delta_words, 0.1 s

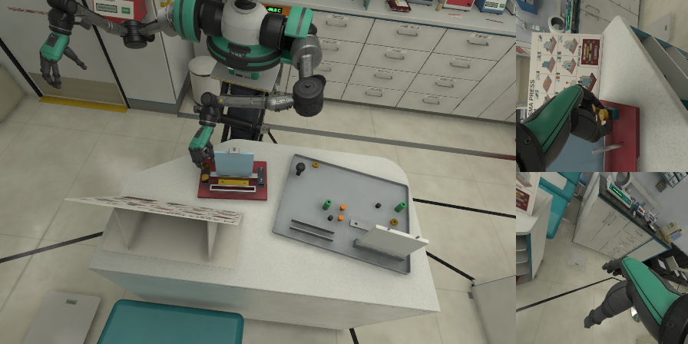R -609 647 802, 0 100 1, -45 1 -89, 96, tips 15 -12 123, 21 106 124, 4 106 125, -13 107 122, -28 104 102. L -122 814 571, 37 83 -42, 72 3 69, 16, tips 15 -27 124, 14 -72 126, 7 -43 74, -10 -40 66, -21 -39 59. Base. Camera 868, 7 83 55, 100 -8 0

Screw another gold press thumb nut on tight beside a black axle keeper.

R away 1 tipaway 0t500500500 L left 3 away 11 tipaway 0 close 3t500500500i501507499m500500499r500499500l500500500 B500500500
